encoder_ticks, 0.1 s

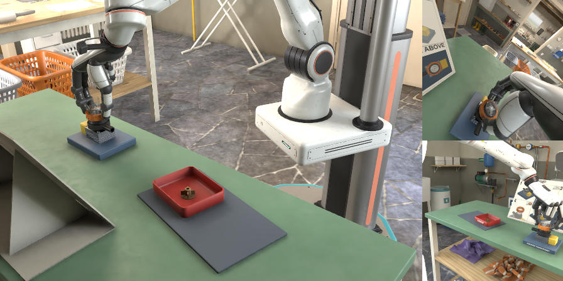R joints -11 22 89 -61 74 69, 700 -1 887, 1 1 -100, 46 -89 0, 50, tips 22 29 176, 33 101 178, 9 101 178, -15 61 79, -31 60 72. Torso joints 350. Camera 798 1101 1355, -31 -82 -47, -93 36 -2
1927,2293,3059,1359,2892,2836,50,22,29,176,33,101,178,9,101,178,-15,61,79,-31,60,72,350

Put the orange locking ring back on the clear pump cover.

1910,2390,2919,1291,3139,2904,35,23,45,173,33,91,176,9,93,175,-15,62,79,-30,59,73,350
